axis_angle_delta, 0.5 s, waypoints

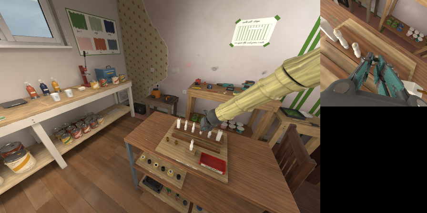R 820 -72 904, 59 13 -80, 19 -98 -1, 14. Camera 137 28 1407, 83 28 -47, 32 -95 0

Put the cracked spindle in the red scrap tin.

position: -2.7 -1.2 3.4; rotation: 0.71 0.38 -0.59 22.3; gripper: 0.0
